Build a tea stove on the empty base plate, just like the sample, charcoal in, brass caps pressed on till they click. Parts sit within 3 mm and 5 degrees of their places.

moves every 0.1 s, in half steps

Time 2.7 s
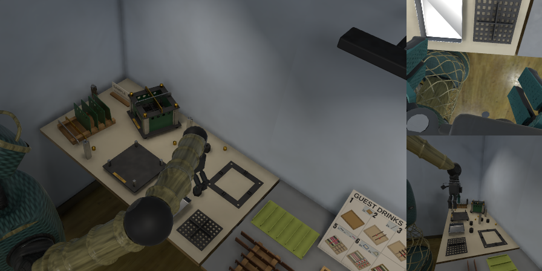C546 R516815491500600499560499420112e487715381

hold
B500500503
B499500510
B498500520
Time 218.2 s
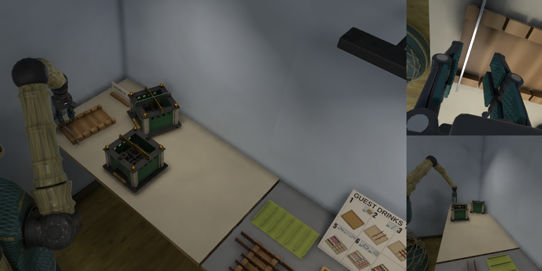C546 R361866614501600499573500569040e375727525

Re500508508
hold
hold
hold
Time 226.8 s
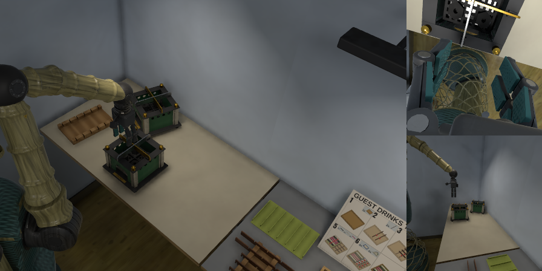C546 R446815543501600500576499435067e383690466

R500500500
hold
hold
hold
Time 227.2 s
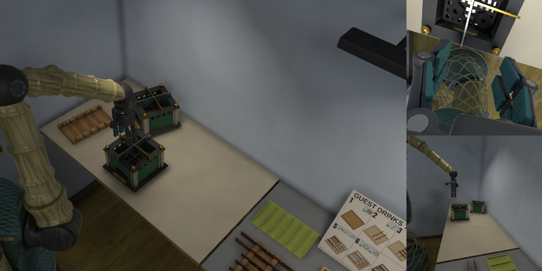C546 R446815543501600500576499435067e383690466

done
